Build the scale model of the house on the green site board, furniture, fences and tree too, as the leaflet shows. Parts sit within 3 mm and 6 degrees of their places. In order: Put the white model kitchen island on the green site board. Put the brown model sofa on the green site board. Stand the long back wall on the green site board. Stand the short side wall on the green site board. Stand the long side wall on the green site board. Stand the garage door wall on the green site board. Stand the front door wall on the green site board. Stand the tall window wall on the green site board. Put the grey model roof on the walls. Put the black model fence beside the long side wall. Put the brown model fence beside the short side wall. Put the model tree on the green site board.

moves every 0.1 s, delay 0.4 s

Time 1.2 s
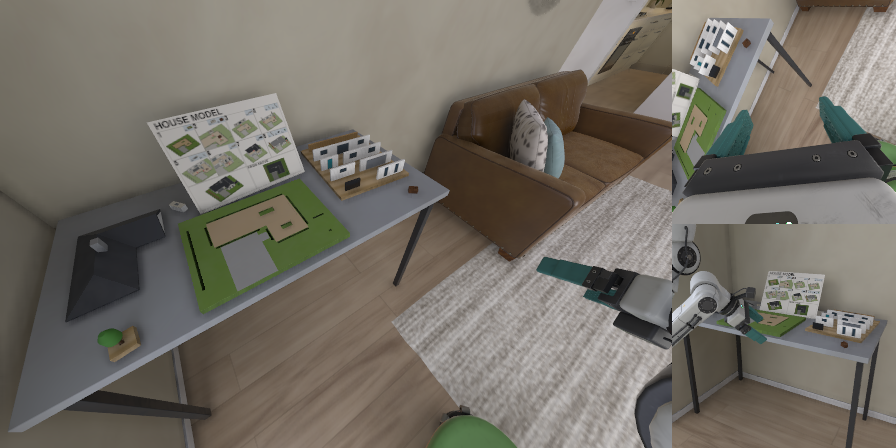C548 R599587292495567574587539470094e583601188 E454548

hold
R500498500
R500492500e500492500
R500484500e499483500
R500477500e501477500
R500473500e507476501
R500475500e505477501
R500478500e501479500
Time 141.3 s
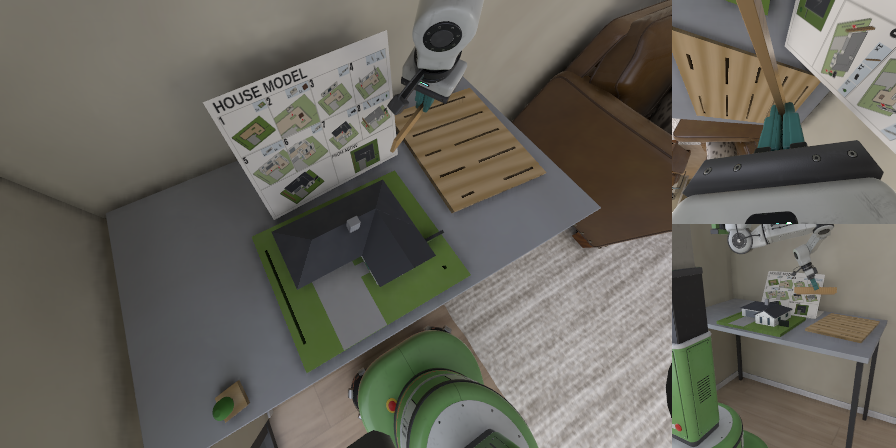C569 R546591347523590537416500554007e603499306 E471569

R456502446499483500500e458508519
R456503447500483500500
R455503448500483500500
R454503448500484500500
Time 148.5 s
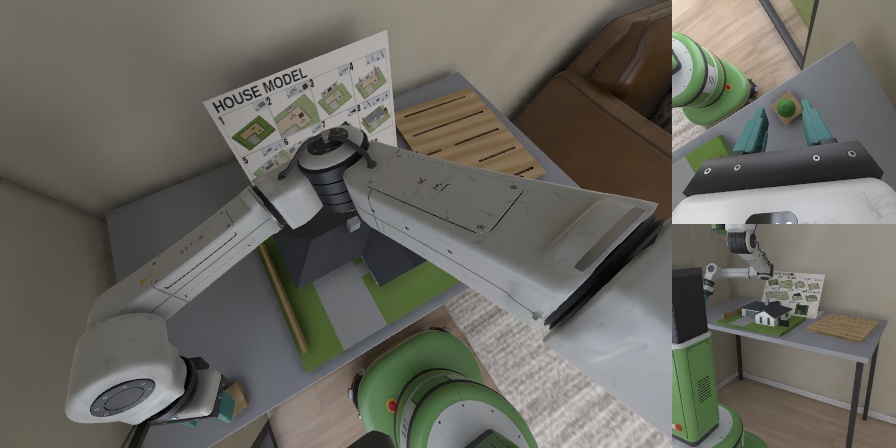C569 R445618206504588452400500492048e501564292 E471569

R500510497
R500520495e502513492
R500524493
R500522494
R500518495
R500513497
R500507499
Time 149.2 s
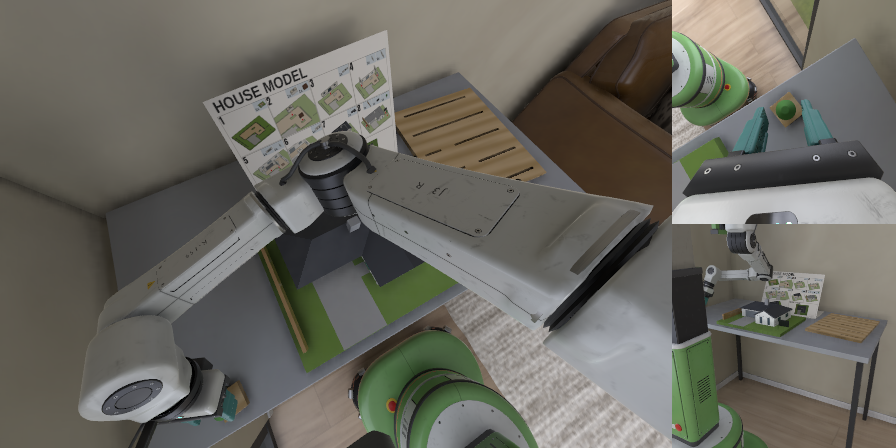C569 R445623204504588452400500492048e501568289 E471569

hold
hold
R500499500500501500495
hold
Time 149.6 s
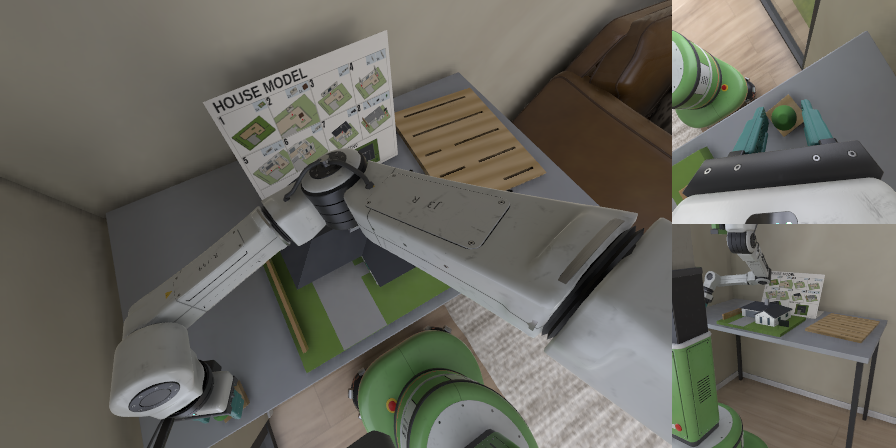C569 R445630202504588452400500492048e501571287 E471569

R501500500500500500500
R501500500500500500495
R500499500500500500495
R500499499500500500495
R500500499500500500495
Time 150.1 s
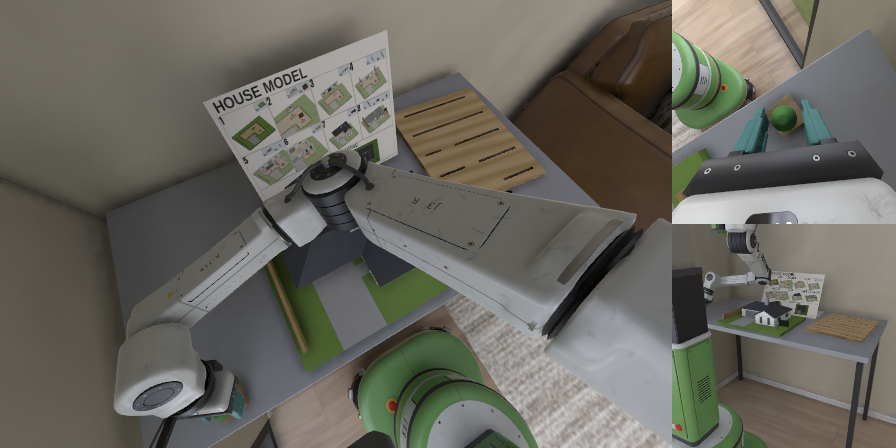C569 R444631202503588452400500492043e501571288 E471569

R500500500500500500495
R500500500500500500495
hold
R500499500500500500495
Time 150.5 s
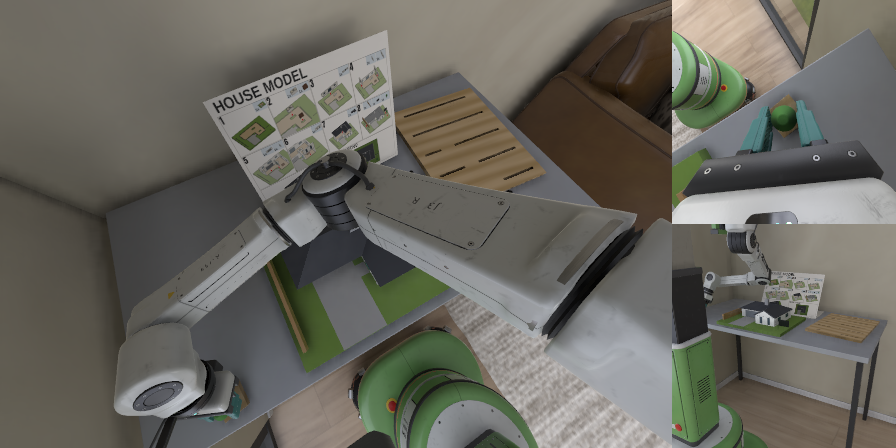C569 R445630202503588452400500492033e501571287 E471569

hold
R500499500500500500505
R500500500
hold
R500499500
R500491500
R501481500
R506469503500498500500
R513462507500495500500
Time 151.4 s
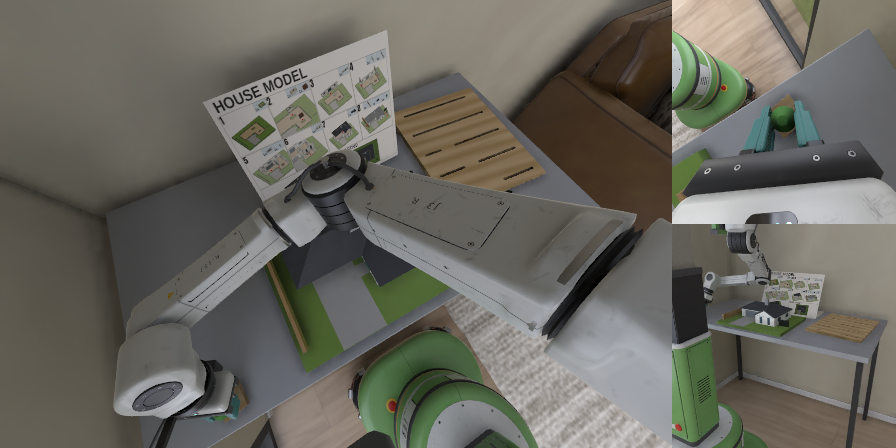C569 R445631202504588452400500492030e501571287 E471569

R527467514500491500500
R541480521500487499500
R549492526500484499500e530499523
R551498527500483499500
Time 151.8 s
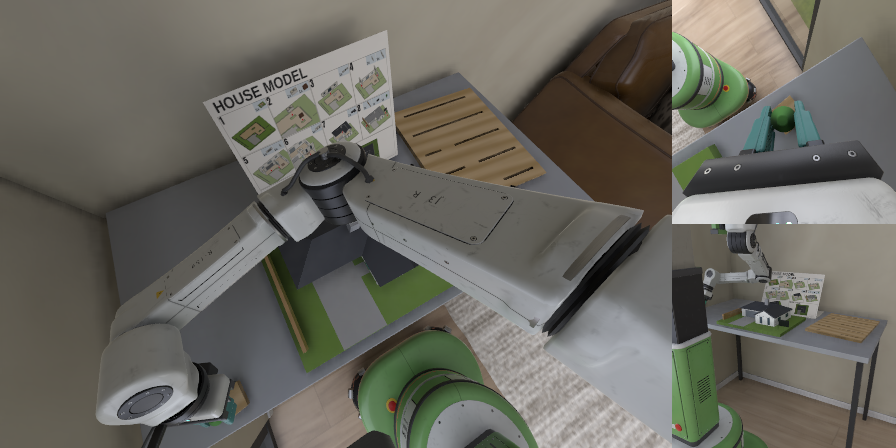C569 R446621203504588452400499490030e501565292 E471569

R551501527500483499500
R551502528500483500500
R552502528500482500500
R552502528500482499500
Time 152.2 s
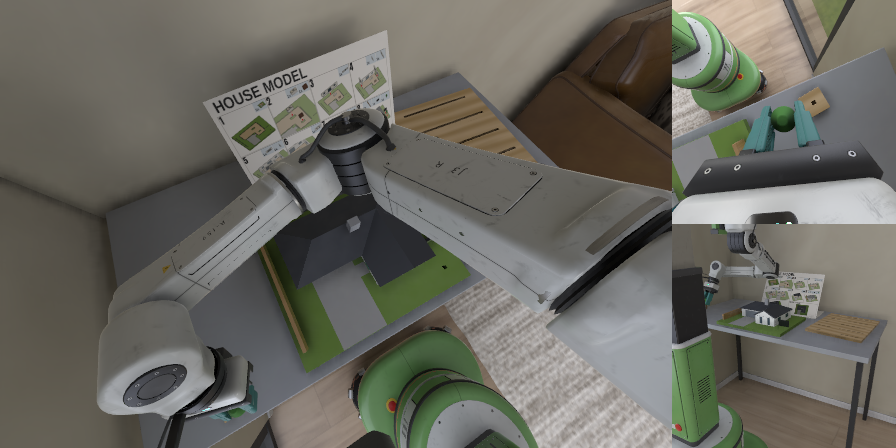C569 R464613212513588454404499471030e513563301 E471569

R551501528500483499500
R552501528500483499500e539490515
R551501528500483500500e540488513
R551502528500483500500e539485511
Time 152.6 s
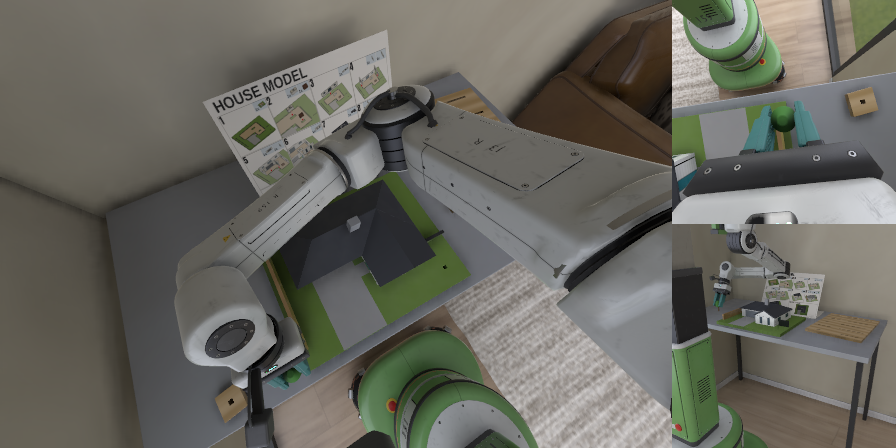C569 R486614224524588459414499448030e528560310 E471569

R551502529501483499500e538481511
R551502529501483499500e539478510
R551501529500482500500e541476507
R551501529500482500500e542474505
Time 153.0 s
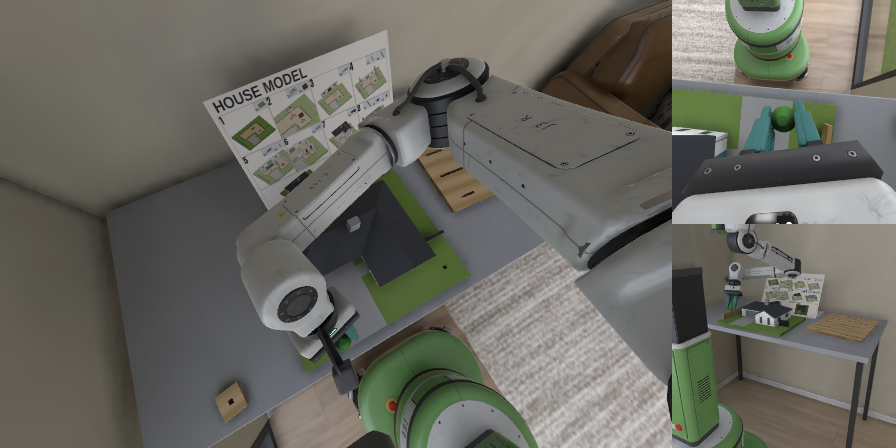C569 R508614235533588466430499429030e546554316 E471569

R550501529500483499500e542472503
R550501529500483499500
R550501529500483500500
R549501529500483500500
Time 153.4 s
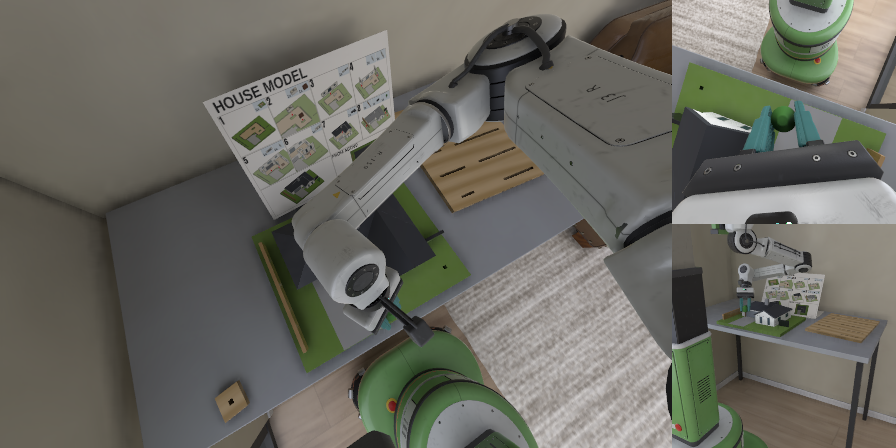C569 R530615247541588476450499413030e564544319 E471569

R549501529501483500500e538462491
R546503527501484500500e536467489
R532514520500489499500e523487492
R515525513500494499500
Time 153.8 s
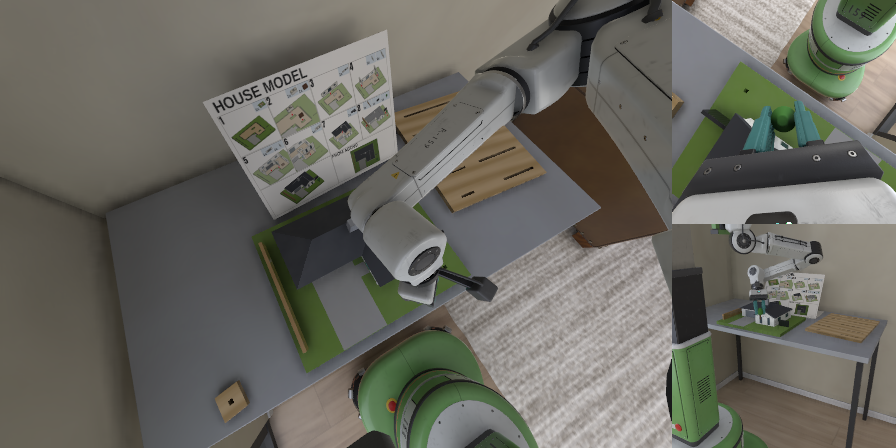C569 R552616259546588486473499404030e582529318 E471569

R503524507500497500500
R499516502
R498508500
hold
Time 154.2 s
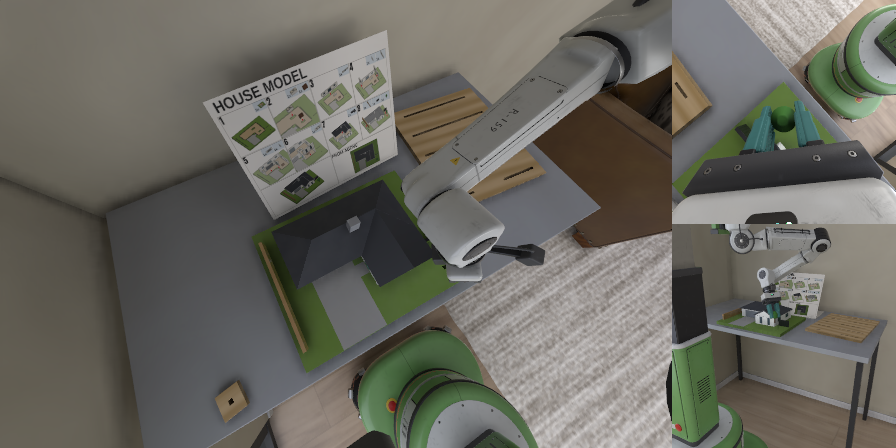C569 R568620269548588496492499400030e592523314 E471569

hold
hold
hold
hold
